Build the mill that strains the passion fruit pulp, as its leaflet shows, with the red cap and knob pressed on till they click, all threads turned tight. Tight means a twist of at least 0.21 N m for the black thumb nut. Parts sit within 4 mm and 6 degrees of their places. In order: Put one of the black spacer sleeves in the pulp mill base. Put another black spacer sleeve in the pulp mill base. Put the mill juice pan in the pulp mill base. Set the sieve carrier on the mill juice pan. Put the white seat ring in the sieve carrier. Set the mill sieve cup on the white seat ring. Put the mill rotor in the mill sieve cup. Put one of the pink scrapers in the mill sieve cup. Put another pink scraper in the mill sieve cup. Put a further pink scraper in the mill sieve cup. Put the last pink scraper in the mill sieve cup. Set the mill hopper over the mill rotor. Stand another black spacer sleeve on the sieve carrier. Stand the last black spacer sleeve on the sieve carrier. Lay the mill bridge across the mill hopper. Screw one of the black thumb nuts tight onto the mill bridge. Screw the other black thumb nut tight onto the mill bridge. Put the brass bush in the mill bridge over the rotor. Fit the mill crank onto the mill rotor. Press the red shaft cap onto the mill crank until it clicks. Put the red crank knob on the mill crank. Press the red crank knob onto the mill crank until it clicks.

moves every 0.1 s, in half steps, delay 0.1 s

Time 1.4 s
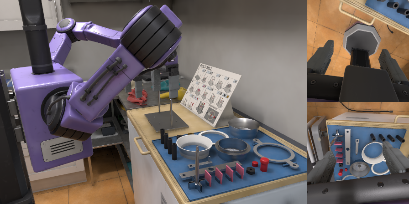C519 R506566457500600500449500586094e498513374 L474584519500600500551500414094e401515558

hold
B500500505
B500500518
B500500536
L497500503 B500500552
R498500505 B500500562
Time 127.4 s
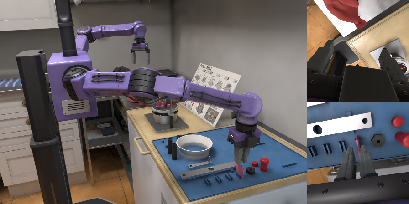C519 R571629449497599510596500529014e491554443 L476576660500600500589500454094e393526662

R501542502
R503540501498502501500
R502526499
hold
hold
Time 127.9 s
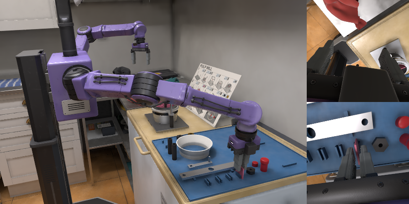C519 R571636449497600509596500528014e493557445 L477576660500600500589500454094e393526662

hold
hold
hold
R500500500500500500486
hold
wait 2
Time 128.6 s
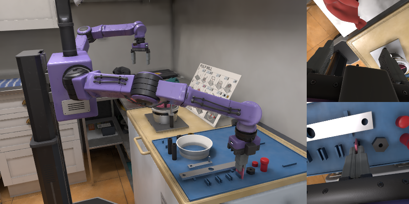C519 R571637449497600509596500528003e493557445 L476576660500600500589500454094e393526662

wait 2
R500478500
R499454503
R493424515
R484408533
R472402560
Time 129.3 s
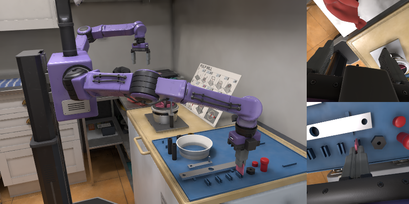C519 R571631450497600509596500528003e491554444 L477576660500600500589500454094e393526662

R462404581
R455410596
R451416604
R447424611
R447430616
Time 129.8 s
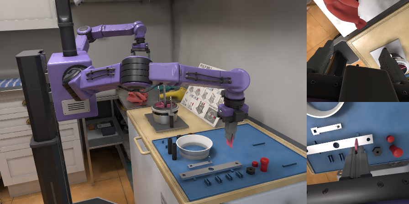C519 R563610468498600509596500528003e484541438 L476576660500600500589500454094e393526662

R446436618
R446438618
R444442621
R444446621
R443450623
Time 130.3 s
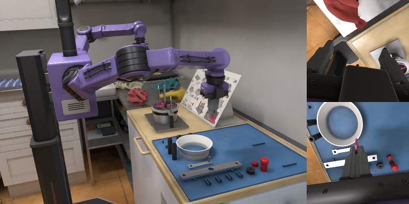C519 R553598490497600509596500528003e483535440 L476576660500600500589500454094e393526662

R441456624
R442458626e511464549
R442462626e513464555
R442466626
R442472628
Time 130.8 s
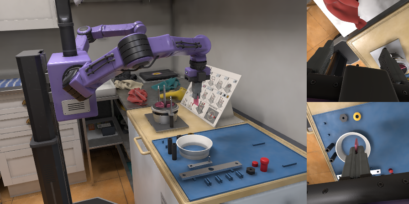C519 R540588516497600509596500528003e486527449 L477576660500600500589500454094e393526662

R441480628
R441484628503498501500
R441492628
R441500630
R441514628
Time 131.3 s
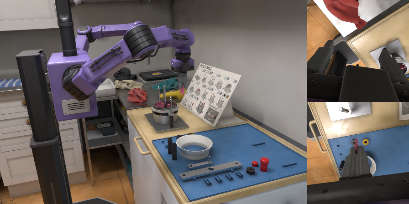C519 R528584542497600509596501528003e489523464 L476576660500600500589500454094e393526662

R444528627
R447548618
R452568605
R462588585
R472600560
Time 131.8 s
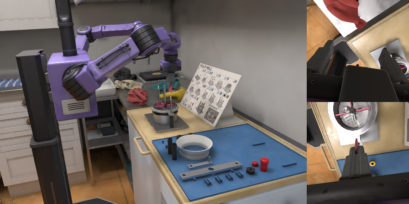C519 R516590568496600509596501529003e492524484 L476576660500600500589500454094e393526662

R485592537
R493574517
R500544506
R500522500
hold
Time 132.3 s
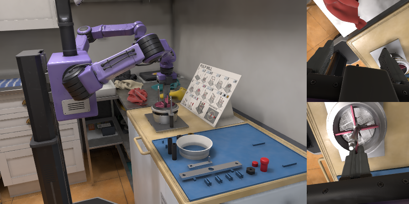C519 R512607576496599510596501529003e495532492 L477576660500600500589500454094e393526662

hold
hold
R500508500
R500518500499498498500
R500524500
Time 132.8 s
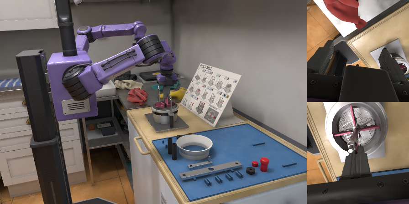C519 R512609576496599510596501529003e495533492 L476576660500600500589500454094e393526662

R500524500
R500528500502500499500e501506504
R499534498e503510503
R499534498
R499532498
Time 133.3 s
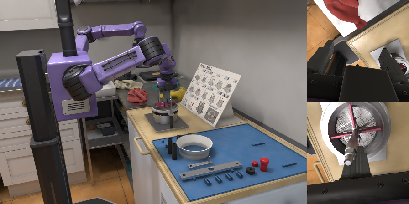C519 R512615576497599510596500529003e496535493 L476576660500600500589500454094e393526662

R500534500
R500540500
R500538500
R500532500
hold
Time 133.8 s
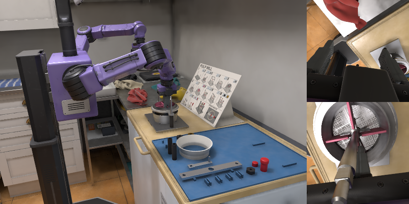C519 R512622576497599510596500529003e497538494 L476576660500600500589500454094e393526662

hold
R500502500
hold
hold
R500502500500500500511
hold
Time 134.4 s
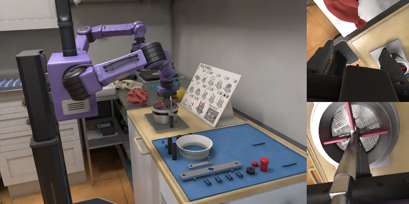C519 R512624576497599510596500529004e497539494 L476576660500600500589500454094e393526662

hold
hold
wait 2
R500480500
R500456500
R500428500
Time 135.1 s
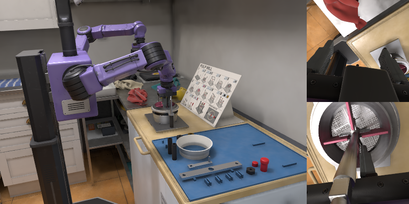C519 R512624576497599510596500529014e497539494 L476576660500600500589500454094e393526662

R499408498
R499398492499508496500
R503396484500516494500
R505408465499524490500
R508426442499526490500
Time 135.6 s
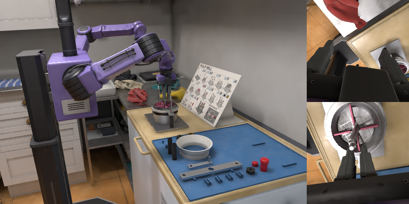C519 R512606575499599510597498526014e494530490 L476576660500600500589500454094e393526662

R508452413498530488500
R510476389497532486500
R509500374495536487500
R509520368495538485500e472480402
R509536368493538486500e471488409
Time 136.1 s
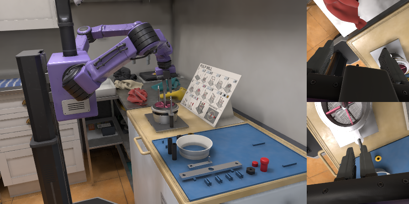C519 R514596558511599508599489504014e490522473 L476576660500600500589500454094e393526662

R510544370493538486500
R509552372491538486500
R509558374491538486500
R508566377489538487500
R508572381489538487500
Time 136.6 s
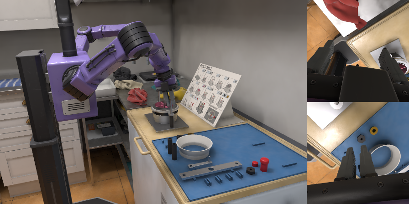C519 R517604531522598500595478478014e484521455 L476576660500600500589500454094e393526662

R508576387489536487500
R506578401490534489500
R504570425490528491500
R502556451492522494500
R502536474
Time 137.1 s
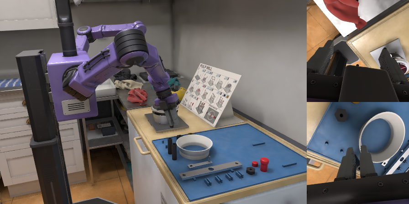C519 R518619509529595487585469457014e482525446 L476576660500600500589500454094e393526662

hold
hold
hold
hold
R505518496500500500508
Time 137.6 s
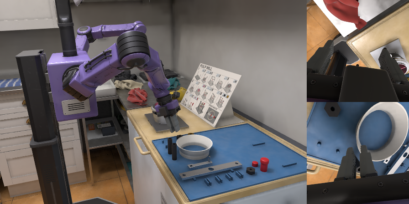C519 R519624506529594483582466453014e484527447 L476576660500600500589500454094e393526662

R512536492
R518556490499500498500
R519562489
R518560490
R516550490
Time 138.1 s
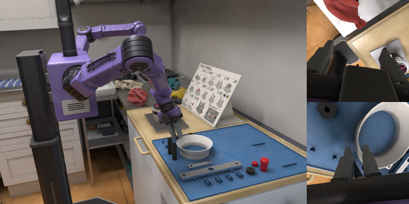C519 R521633504530594483581466453022e487530448 L477576660500600500589500454094e393526662

R510532492
R505516496
hold
hold
hold
R500500500500500500478
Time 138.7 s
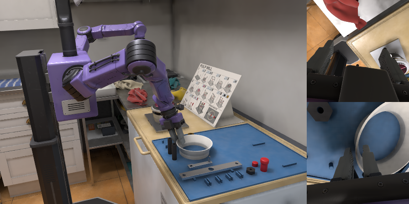C519 R523638503530594483581466453022e489533450 L476576660500600500589500454094e393526662

hold
hold
hold
hold
hold
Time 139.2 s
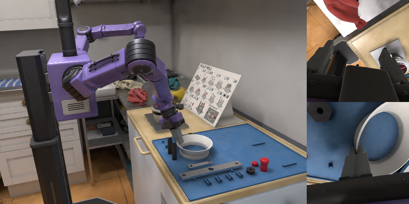C519 R523638503532593482581464454004e489533450 L476576660500600500589500454094e393526662

R498480501
R497454503501496504500
R498416511501484502500
R495388523499472498500
R489374542499462498500
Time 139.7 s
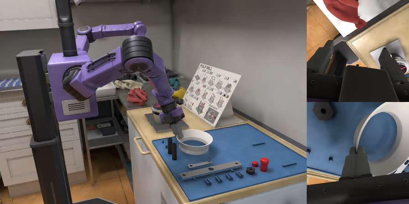C519 R523629504531594485584465457004e486530448 L477576660500600500589500454094e393526662

R484372558497458499500
R478380577497456499500
R474388591497456497500
R468400604499456496500
R465408614499456498500
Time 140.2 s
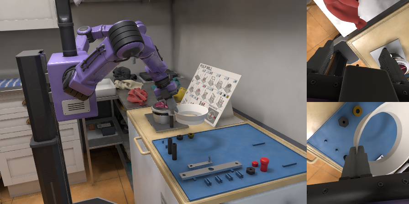C519 R519604518536593494592464484004e479519447 L477576660500600500589500454094e393526662

R459418620501456497500
R456424625501456497500
R453434628501454497500
R450440631501454497500
R446450633501454497500
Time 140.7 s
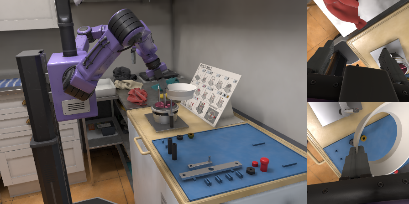C519 R510588543538593505592462514004e478511459 L477576660500600500589500454094e393526662

R443456634501456497500
R444468631503458497500
R445480623504460499500
R455500596504468499500
R468524568502476499500
